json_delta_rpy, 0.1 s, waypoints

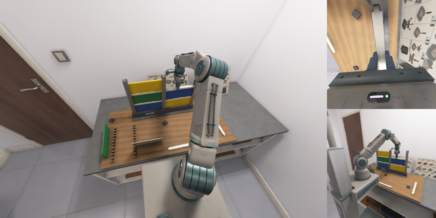R 671 -116 297, 0 0 -100, 100 1 0, 19. Base. Head -11 49. Camera -1 135 855, 64 -13 -76, -20 -98 0

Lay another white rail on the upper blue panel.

{"arm": {"position": {"x": 0.1, "y": 0.0, "z": -2.1}, "rotation": {"roll": 0.0, "pitch": 0.3, "yaw": -0.4}, "grip": 0.29}, "head": {"pan": 0.1, "tilt": 0.0}}
